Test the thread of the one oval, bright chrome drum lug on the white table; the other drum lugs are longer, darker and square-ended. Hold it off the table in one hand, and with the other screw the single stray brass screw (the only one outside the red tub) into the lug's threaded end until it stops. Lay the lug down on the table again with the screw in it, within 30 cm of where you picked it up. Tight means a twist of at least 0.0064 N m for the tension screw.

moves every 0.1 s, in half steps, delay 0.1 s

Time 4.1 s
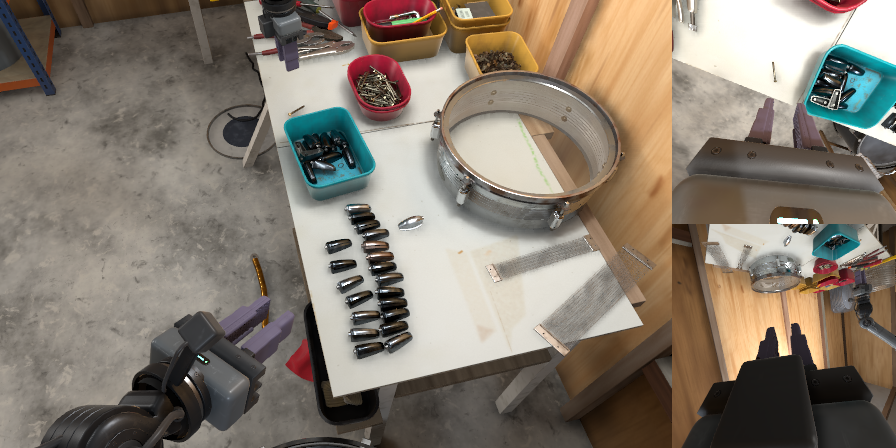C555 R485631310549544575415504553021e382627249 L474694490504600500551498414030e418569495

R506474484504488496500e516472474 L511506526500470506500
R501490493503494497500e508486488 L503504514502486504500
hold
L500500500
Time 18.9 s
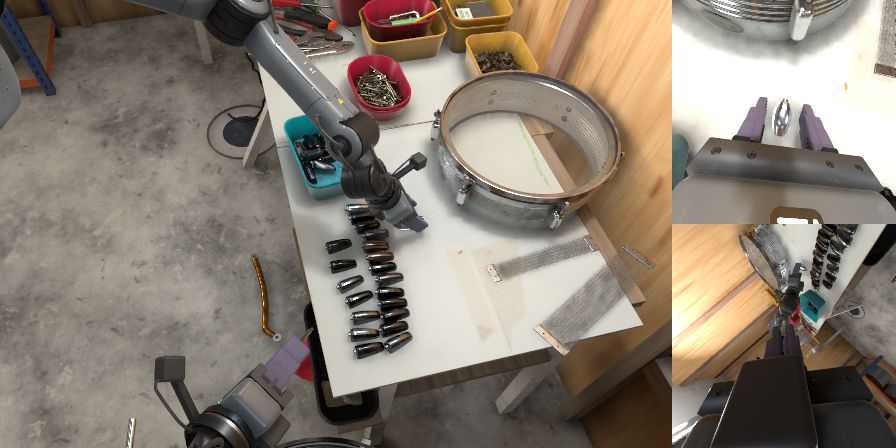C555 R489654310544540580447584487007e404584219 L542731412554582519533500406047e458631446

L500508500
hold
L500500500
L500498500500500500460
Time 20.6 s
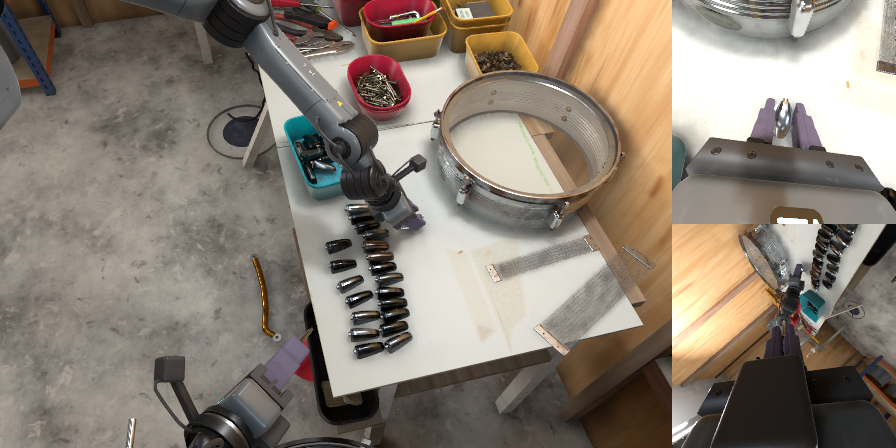C555 R488654310544540580446584487007e404584219 L542731412554582519533500405027e458632446

R499500501 L492424479499516501500
L483426460497532506500
L473436440496548507500
R500502500 L467446426496558504500
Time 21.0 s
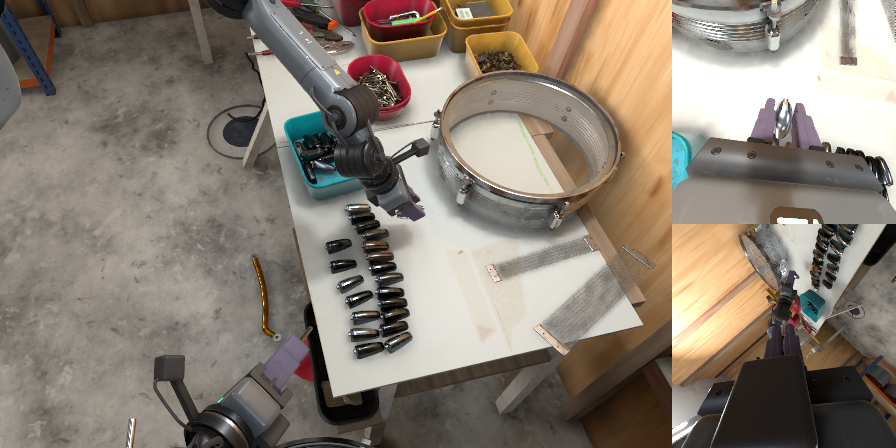C555 R488654310544540580447584487007e404584219 L539715405555583507514500401026e458624455

L464452421494564500500
L461452418494568497500
R499500501 L461450418494568495500
L461450418493568490500
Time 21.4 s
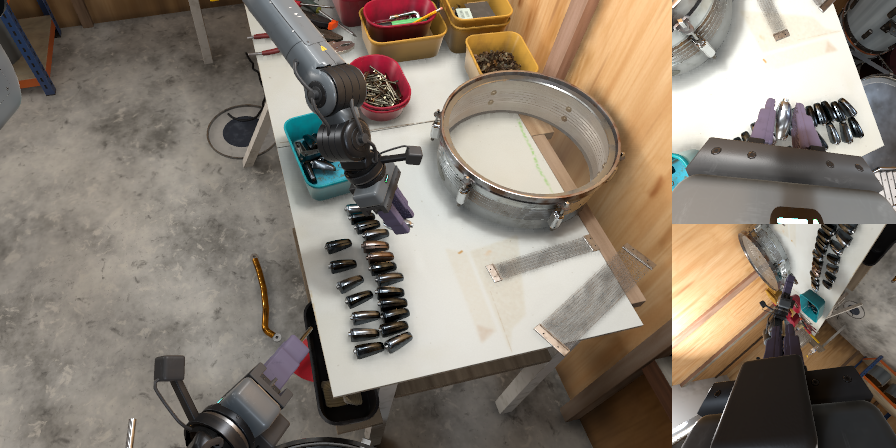C555 R488655310544540580447584487007e404584219 L530704387552583478465497406026e457617462

L461450418491568486500
R501502501 L461450421492566482500
R500502503 L461450421492564479500
R502502504 L461450424491562478500
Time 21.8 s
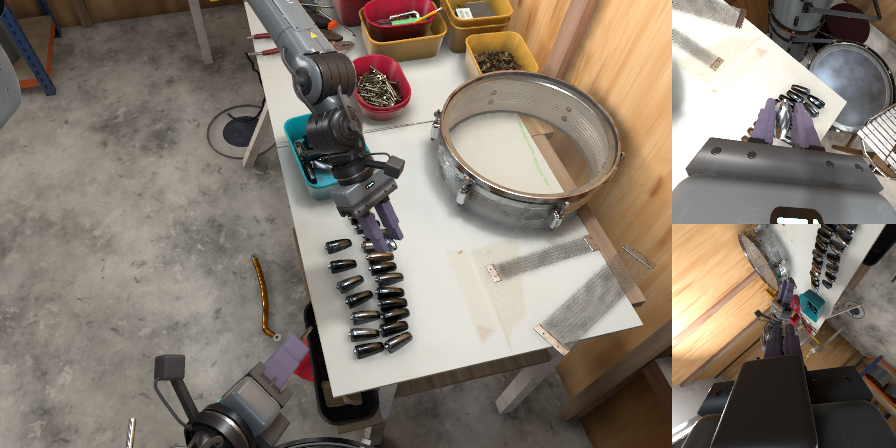C555 R488655311544540580446584487007e404584219 L522692369542575449423499436026e456613465

R503502506 L461450427488560475500e508486497
R505502507 L460450428487558472500
R505504507 L462452429487556469500
R502504507 L462452429486554468500
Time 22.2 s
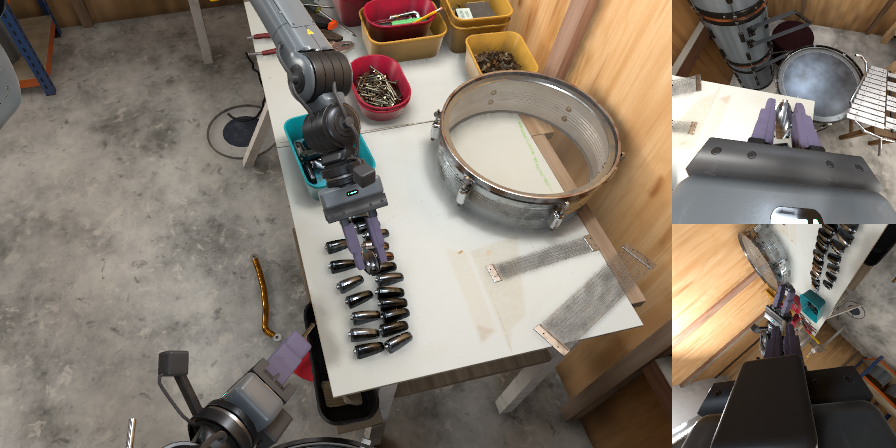C555 R489655312544540580447584487007e405585220 L513681353527563427404514476025e458610465

R502504507 L460452431482552467500
R505504507 L462452432480550465500
R505502507 L462454435482546467500
R503502506 L466458442486536474500
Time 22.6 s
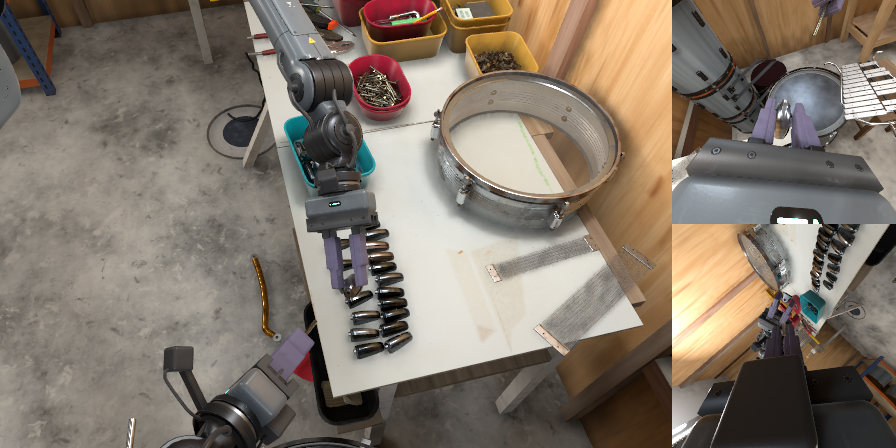C555 R490656314544540580447584487007e407586221 L503669336507545411410541513025e462611459

R503504506 L471468452489524482500
L482480467494512489500
R500500503 L489488479
hold
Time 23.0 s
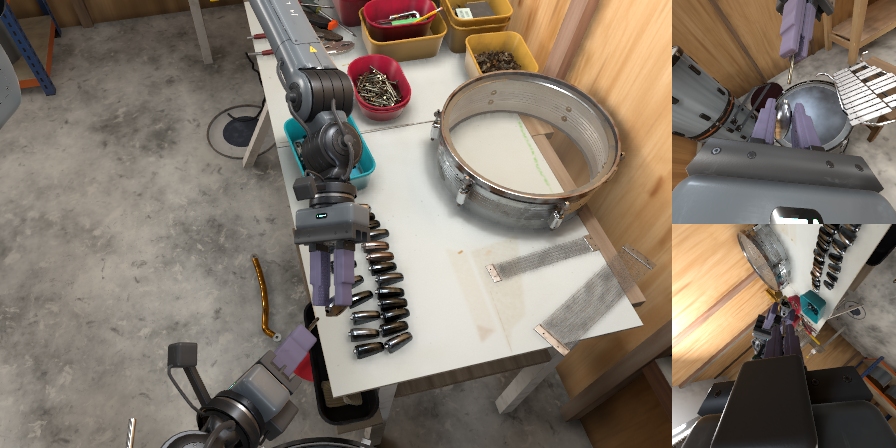C555 R490657315544540580447584487007e408586221 L499664328501540408416550521025e464611456

hold
hold
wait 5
L503502506
L508506512
